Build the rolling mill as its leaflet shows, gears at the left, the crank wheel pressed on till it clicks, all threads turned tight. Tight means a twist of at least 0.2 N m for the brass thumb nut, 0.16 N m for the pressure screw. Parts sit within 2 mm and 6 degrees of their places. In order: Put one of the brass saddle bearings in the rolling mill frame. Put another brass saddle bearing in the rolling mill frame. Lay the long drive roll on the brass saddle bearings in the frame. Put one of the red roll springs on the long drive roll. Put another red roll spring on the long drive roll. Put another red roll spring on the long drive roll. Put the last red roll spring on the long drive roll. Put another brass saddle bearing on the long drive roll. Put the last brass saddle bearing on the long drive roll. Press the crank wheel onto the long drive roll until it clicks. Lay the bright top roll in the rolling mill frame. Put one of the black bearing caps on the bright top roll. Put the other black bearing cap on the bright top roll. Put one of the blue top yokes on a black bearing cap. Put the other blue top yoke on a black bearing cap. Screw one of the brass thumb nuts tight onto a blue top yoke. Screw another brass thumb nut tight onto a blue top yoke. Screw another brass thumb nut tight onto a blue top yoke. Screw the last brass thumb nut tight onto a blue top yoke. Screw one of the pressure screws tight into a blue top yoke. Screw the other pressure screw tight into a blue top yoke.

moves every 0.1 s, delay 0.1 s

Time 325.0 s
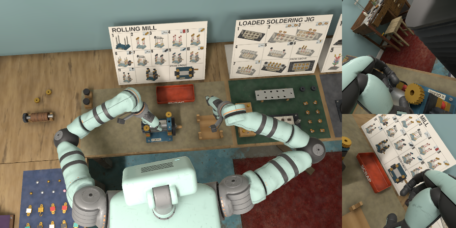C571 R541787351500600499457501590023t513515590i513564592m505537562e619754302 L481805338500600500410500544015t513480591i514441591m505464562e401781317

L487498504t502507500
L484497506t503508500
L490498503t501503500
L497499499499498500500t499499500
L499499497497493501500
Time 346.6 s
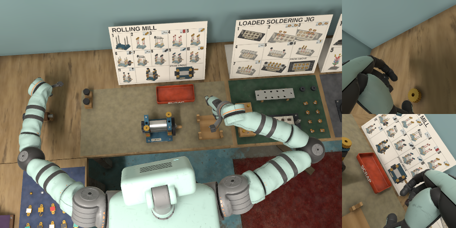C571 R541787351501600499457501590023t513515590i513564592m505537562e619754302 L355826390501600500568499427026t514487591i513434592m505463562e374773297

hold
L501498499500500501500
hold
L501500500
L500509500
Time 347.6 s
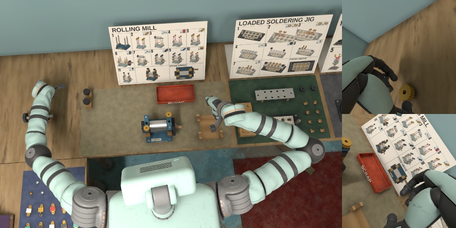C571 R541787351501600499457501590023t513515590i513564592m505537562e619754302 L353836390500600500570500428026t514487591i513434592m505463562e378777300

L500507499
hold
hold
Lt500497500i500503500
Lt500495500i500505500
hold
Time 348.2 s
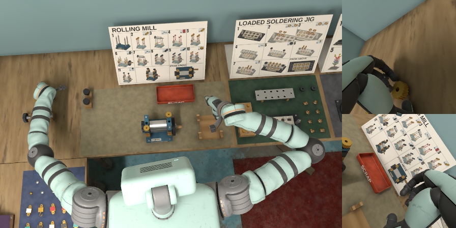C571 R541787351501600499457501590023t513515590i513564592m505537562e619754302 L353839390500600500570500428024t514486591i513436592m505463562e380779301

Li501505500
Li501505500
Lt500499500i501505500
Lt500497500i500505500
Lt500496500i500505500
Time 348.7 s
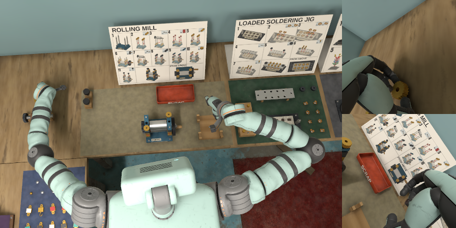C571 R541787351501600499457501590023t513515590i513564592m505537562e619754302 L353839390500600500570500428016t514482591i515443592m505463562e380779301

Li500505500
Lt500500499i500501499
Lt501497498i501504497m500500498
Lt501493497i501507496m500500497
Lt501491497i502508496
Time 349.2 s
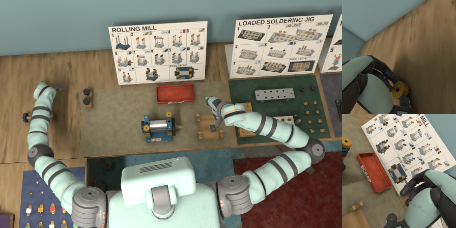C571 R541787351501600499457501590023t513515590i513564592m505537562e619754302 L353839390500600500570500428012t514479590i515446591m505463561e380779301

Lt501491497i502509496m500500497
Lm500500497
Li501510496
Lm500500497
hold
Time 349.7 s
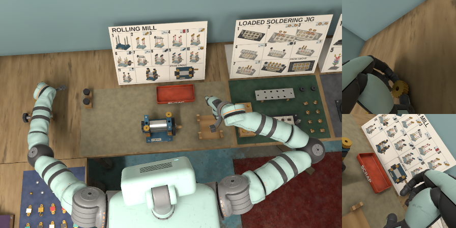C571 R541787351501600499457501590023t513515590i513564592m505537562e619754302 L353839390500600500570500428010t515477590i515446591m505463557e380779301

hold
L501497499t500493497i502510496m500500498
hold
L501497499
Lm500499498
hold
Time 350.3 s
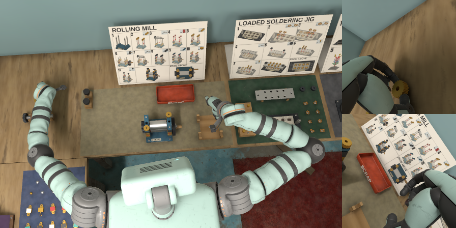C571 R541787351501600499457501590023t513515590i513564592m505537562e619754302 L353839391500600500570500428010t515477590i515446592m506463554e380779301

hold
L503485497
L508472496500502500500
L519467492500507500500
L529467489500511499500
L535466486500513499500e484484484
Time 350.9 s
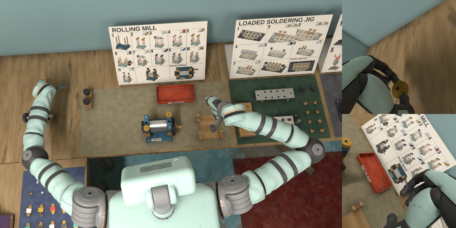C571 R541787351501600499457501590023t513515590i513564592m505537562e619754302 L358830389499600500566501425011t515477590i515446592m506462552e375775297

L539467486500514500500e487483486
L544475484499516499500e490487488
L548483483499518499500
L550487482499519499500
L551487481499519499500
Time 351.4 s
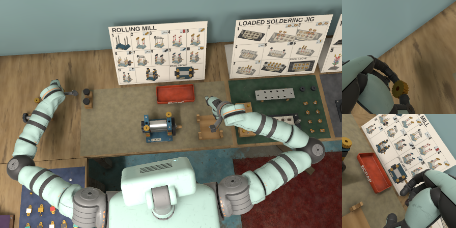C571 R541787351501600499457501590023t513515590i513564592m505537562e619754302 L380816382499600501543501410011t515477590i515446592m506462552e368768289

L551488481499519499500
L552488481499519499500
L552488481500519499500
L552488481500519499500
L552488481499520499500
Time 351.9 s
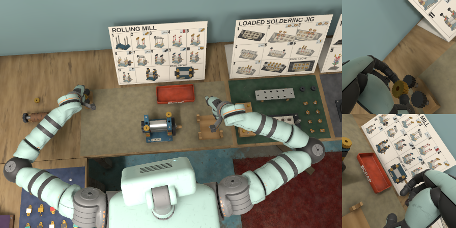C571 R541787351501600499457501590023t513515590i513564592m505537562e619754302 L408810372499600501509501400011t515477590i515446592m506462552e367766287

L552488482499520499500
L552488482499519499500
L552488481500519500500
L552488481500519500500
L552487481499519499500
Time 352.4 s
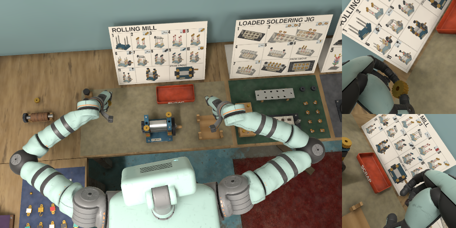C571 R541787351501600499457501590023t513515590i513564592m505537562e619754302 L436804363499600501473500404011t515477590i515446592m506462552e371767295

L552487481499520499500
L551488482500519499500
L549490482500518499500
L544493484500517499500
L532501488500512500500
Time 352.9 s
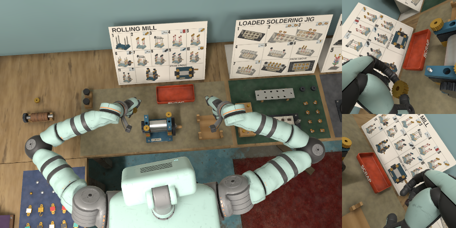C571 R541787351501600499457501590023t513515590i513564592m505537562e619754302 L464798354500600501441500419011t515477590i515446592m506462552e382769309

L519507492500507500500
L508506496
L501501498500501499500
hold
hold
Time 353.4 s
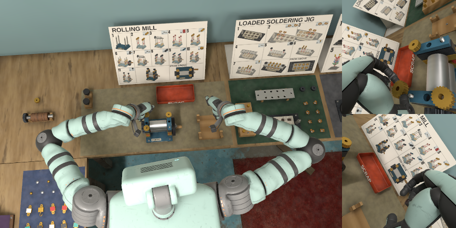C571 R541787351500600499457501590023t513515590i513564592m505537562e619754302 L474801350499600501431500428011t515477590i515446592m506462552e388771313

hold
hold
L499499499
hold
L499499499
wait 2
L499502499499500500500t500491496i502512494
L498505499t500489495i502514492
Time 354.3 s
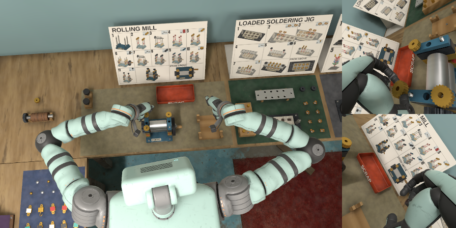C571 R541787351500600499457501590023t513515590i513564592m505537562e619754302 L474801350500600501431500428011t515477590i515446592m506462552e388772313

L498505498t500488495
L499503498
L500503499i503514493
L500503499
hold
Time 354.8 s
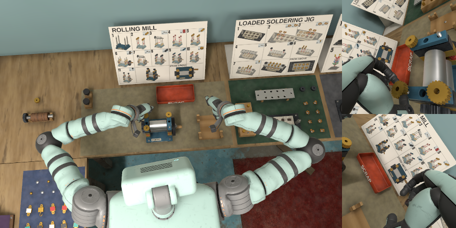C571 R541787351500600499457501590023t513515590i513564592m505537562e619754302 L474804350500600500431500428010t514477591i515447591m506462552e388773312

hold
hold
L500499499500523500500t502482491i502519489m500500501e498505497
L500499499500547500500t503479489i503521487
L500499499500554499500t503478488i503522486
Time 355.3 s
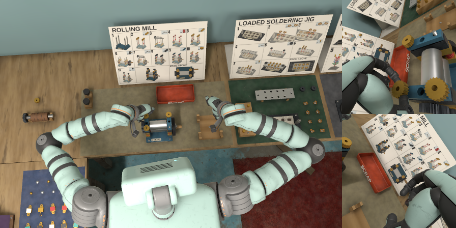C571 R541787351500600499457501590023t513515590i513564592m505537562e619754302 L474805350499600499421499438010t513477591i516447591m506462552e388775311

L500499500500555499500e517504511
L500498499500555499500t503478488m500500499
L500498499500551499500t502483492i503518491
L500499499500532500500t501494498i501507498m500500499
L500499499500512500500t500501500i499500500m500500501
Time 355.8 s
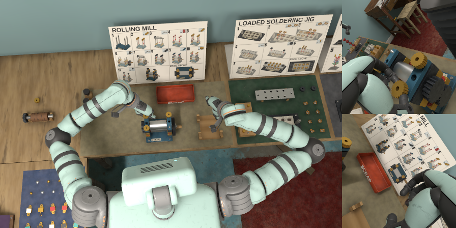C571 R541787351501600499457501590023t513515590i513564592m505537562e619754302 L474805350500600500406500534010t514476591i515447591m506462553e396775318

L499499499t499502499i499499499m500500501
L499499499t499502500i500499499
Lt499503500i500499499
Lt499503500i500499500
hold
